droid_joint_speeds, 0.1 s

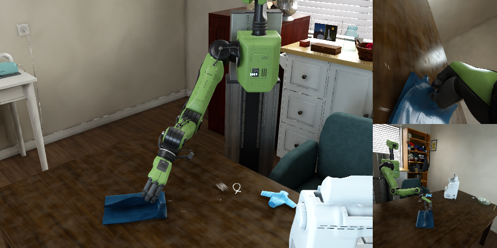R joints 34 23 73 -62 -11, 667 -420 55, 8 -45 -89, 99 -3 11, 0, tips 18 46 120, 23 59 125, 3 60 125, -12 54 122. Torso joints 592. Camera 1775 -226 857, -90 -5 -42, -5 100 -2

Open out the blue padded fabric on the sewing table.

[-0.05, 0.05, 0.24, -0.19, 0.03, 1.00, 0.000, 0.000, 0.000, 0.000, 0.000, 0.000, 0.000, 0.000, 0.000, 0.000, -0.011, 0.000, 0.000]
